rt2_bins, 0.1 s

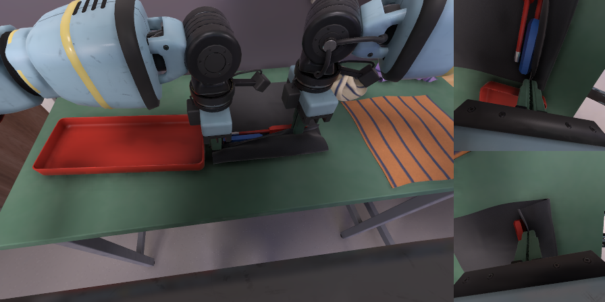R 488 -201 37, 0 -8 -100, -100 0 0, 2. L 471 -17 32, 0 1 -100, -100 -1 0, 3. Base. Head -7 56. Camera 214 -9 380, 55 -7 -83, -12 -99 0

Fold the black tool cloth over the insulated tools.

0 129 128 129 128 129 128 255 129 128 129 128 129 128 241 128 128 128 128 128
